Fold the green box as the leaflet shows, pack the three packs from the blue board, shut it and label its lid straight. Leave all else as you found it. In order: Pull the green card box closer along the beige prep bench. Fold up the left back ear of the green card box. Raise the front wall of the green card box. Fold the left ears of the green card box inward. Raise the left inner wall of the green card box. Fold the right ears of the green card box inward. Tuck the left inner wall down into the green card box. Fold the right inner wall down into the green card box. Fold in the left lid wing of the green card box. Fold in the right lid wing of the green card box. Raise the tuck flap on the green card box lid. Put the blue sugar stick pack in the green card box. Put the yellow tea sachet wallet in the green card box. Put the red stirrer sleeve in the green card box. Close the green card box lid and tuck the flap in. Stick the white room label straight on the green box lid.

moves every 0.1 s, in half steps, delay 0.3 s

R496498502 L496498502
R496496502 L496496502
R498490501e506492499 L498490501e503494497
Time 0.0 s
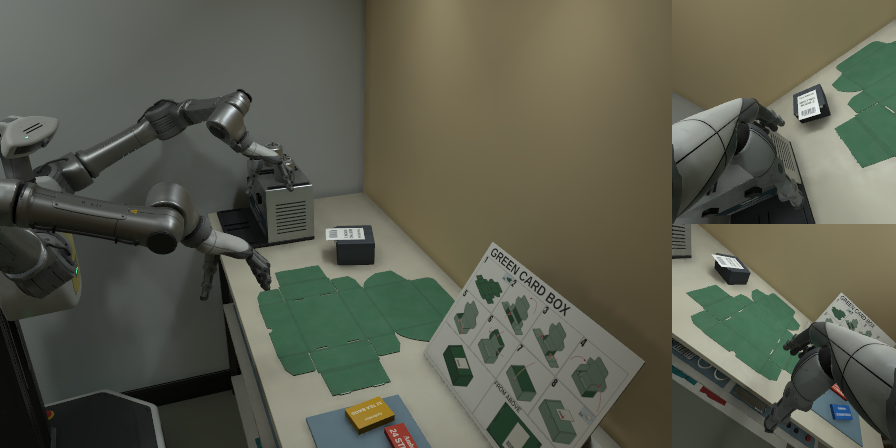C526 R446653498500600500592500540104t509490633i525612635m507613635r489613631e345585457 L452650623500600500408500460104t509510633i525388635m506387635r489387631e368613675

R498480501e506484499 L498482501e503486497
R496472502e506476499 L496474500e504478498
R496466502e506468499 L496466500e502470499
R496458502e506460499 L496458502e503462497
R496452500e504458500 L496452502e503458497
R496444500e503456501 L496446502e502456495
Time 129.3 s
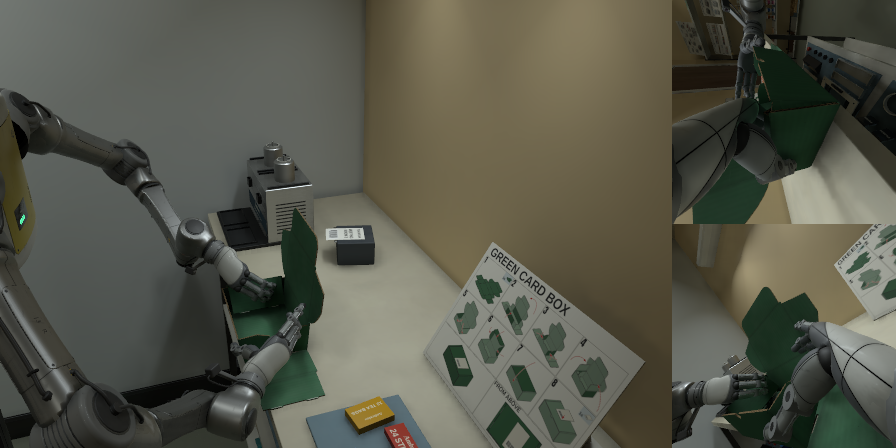C526 R458685505469508595588465532104t508482628i528653607m508619632r494622627e415643390 L454694557575560528465501594025t515470634i523426635m506432634r488432631e352629623

Lt502475491
Lt502475491
Lt502475491
Rt500497499i498488511m499505497r494503497 Lt502476492i500515496
R501500502t499493498i496474518m499509495r495507495 Lt501482495i500512497m500501499
R502498506499500503500t499491497i497480513m499510494r497505496 Lt501486496i500510498m500500499
R505498507i499490505r499505496 Lt501489497i501508499m500499500
R504498505499500503500r499503497 Lt500491498i501507499
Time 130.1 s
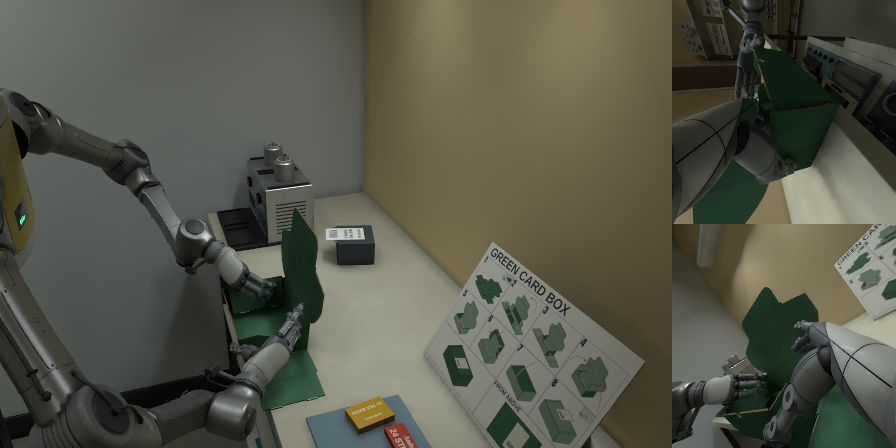C526 R458684505469508595588465532104t508480628i527646615m507622630r491623626e415643390 L454694558575560528465501594025t515470634i524426635m506431634r488432631e352629623

R502500506 Lt500492498m500498501
R502500506499502503500 Lt500493498i501506499
Lt500493498
Lt500493499
Lt501493499i501505500m500499500
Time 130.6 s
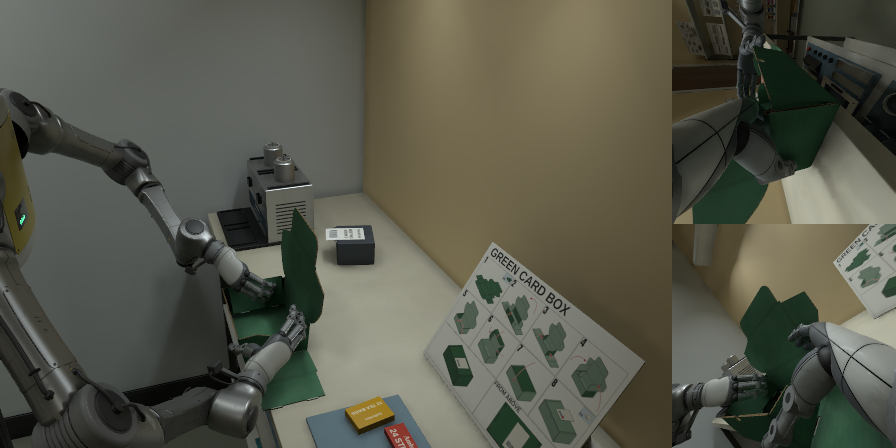C526 R459684507469508595589467532104t507473625i525630624m506630625r489630620e415643391 L454694557575560528465501594028t515471634i524425635m506430634r488432631e352629623

Lt501493499i501504500
Rt500501500i500498501m500498501r500499501
R499500503t501505502i500494504m500494504r500496503
R498502505499500503500t501508503i500491506m500491506r500492506 Lt501494499
R498504505498500505500t501510505i500490507m500490507r500490507
R500506500498500505500t500502501i500490506m500494503r500489507
R502506499498500505500t500496498i500495503m500494503r500495503
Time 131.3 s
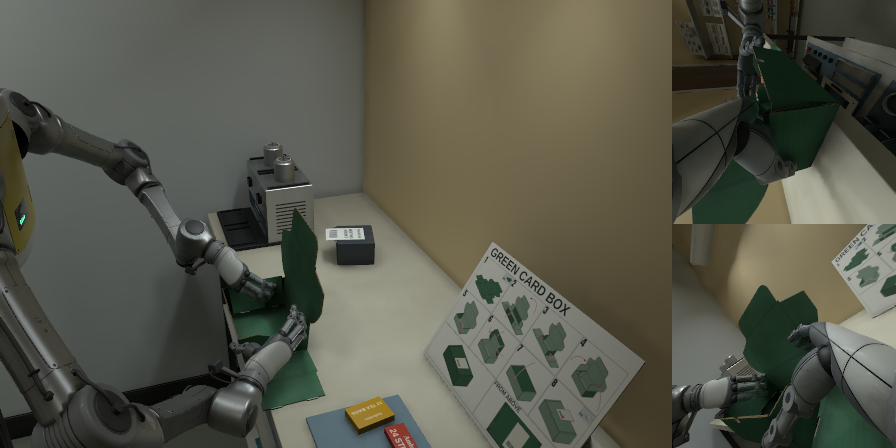C526 R459685507470508595589468531104t507476627i525626626m506626628r489627622e415643391 L454694557575560528465501594029t515472634i524425635m506428634r488432631e352629623

R502508499497500508500t499497498i500498500m500499500r499494503
R500508500t499509503i499493502m500495501r498497501
R499508498t499523506i499487503m500492501
R501508497t499526507i499485504m500491502r496495502
R502508499498500505500t498519504i500491502
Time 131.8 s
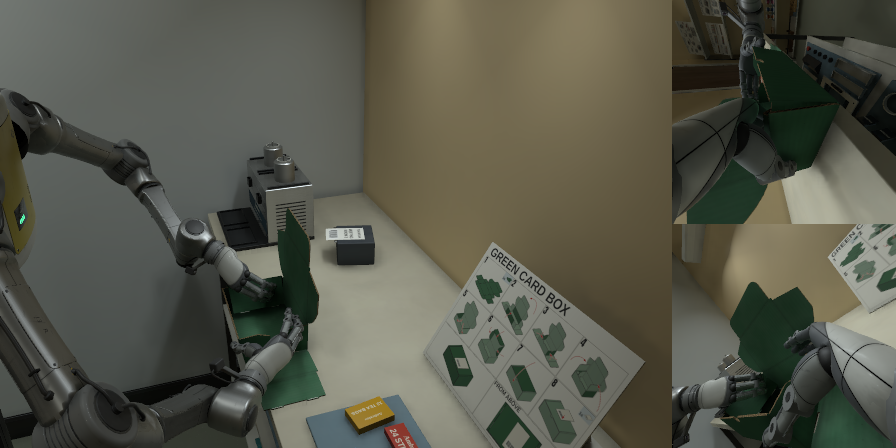C526 R459686507469508595591473532104t507477627i525615633m507617633r493617629e415643390 L454694557575560528465501593029t515472634i524425635m506428634r488432631e352629623

Rt500519503i500491501m499490501r496490502
Rt499511502i500497500m499494501r496487502
Rt499506501i500502500m499498501r495485502
Rt499502501i500506500
Rt499500500i501506499m499503500 L498506501t501495499i500505499
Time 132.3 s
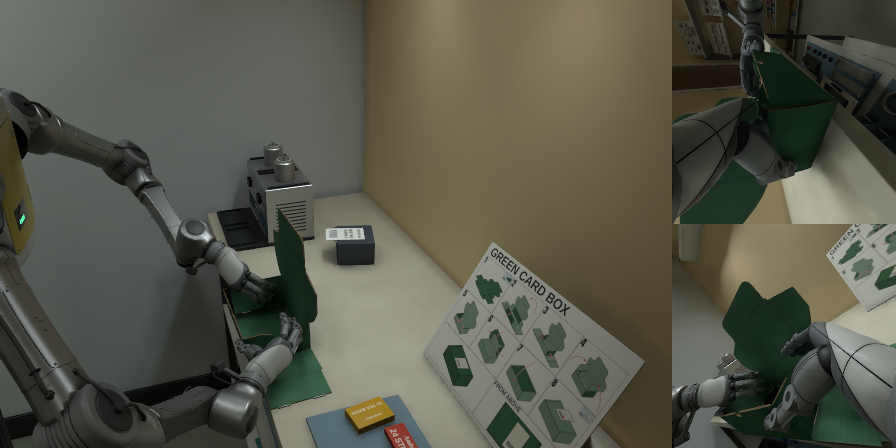C526 R459686507469509595591473532093t509492632i524597637m507603635r493615629e416642391 L454694558575560528464501593029t515472634i524424636m506428634r488432631e352629623

L499494503498500510500t501498500i500502500
Rt499500499i500503499 L499480507495500518500t500501500i500499500
Rt500499500m499502500 L499472503496500515500m500499500r500499500
Ri500502500 L498470494m500498500r500498500
L496474491t500502500i500500499
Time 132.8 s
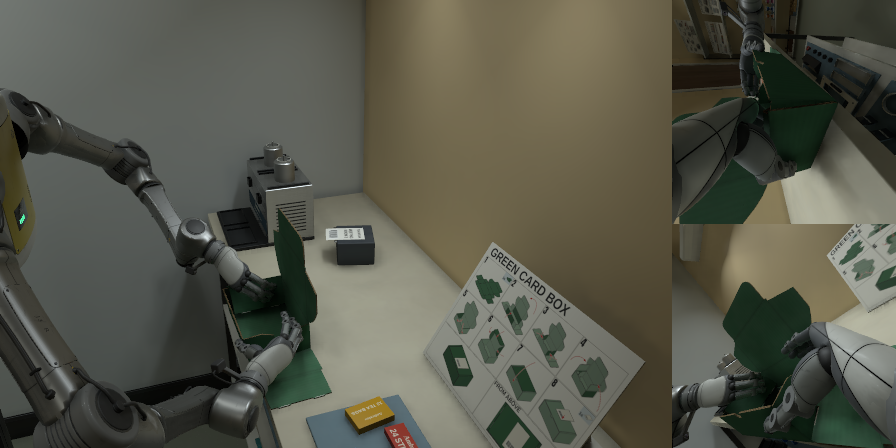C526 R460686507469509595591473532100t509488632i525604636m507604636r493610630e416642391 L454693558572563528464501593030t515472634i524423636m506428634r488432631e355624625

Ri500499500m499500500r496492502 L497478493t500503500i500498500m500497500r500497500
Ri500499500 L498486496t499505500i500494500m500493500r500493500
Lt499506500i501495500r500490500
Lt499504500i501497500m500495501r500491500
Lt500501500i501500500
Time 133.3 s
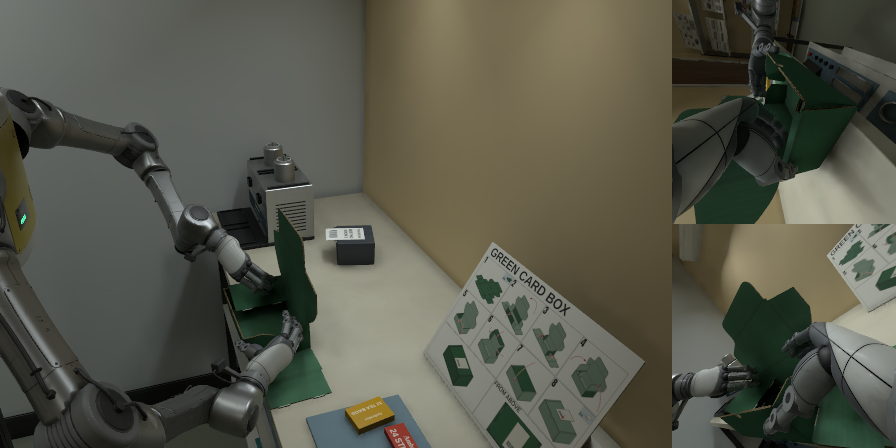C526 R460686507469508595591473532102t508487632i525605636m507605636r493609630e416642391 L453687557569567527464500593037t514476634i524421635m506425634r488428631e359617627

Rr496492501
R497508499i500501500m499501500r496494501 Li500501500
R500508500t500503501i500504500m499504500r496499502
Rt500504502i500506500m499506500r496503502
R500508500
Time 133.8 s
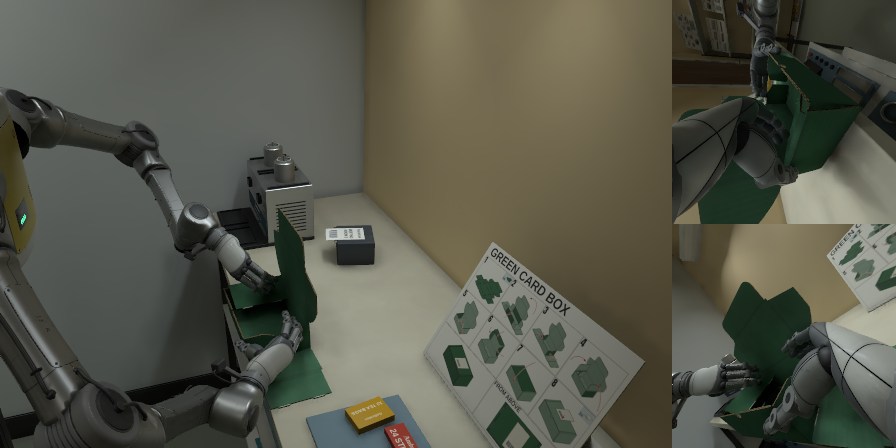C526 R460686507469508595591473532102t508487632i525605636m507605636r493608630e416642391 L454687557569567527464500593046t514480634i525417635m506419635r488418631e359617627

Rt501504502r495502501 Li501501500
R500506500t501504502r494499501
Rt500507502i500499500m499500500
Rt500515503i500495501m499497500r495494500
Rt500523503i500491502m499494500 Li500501500
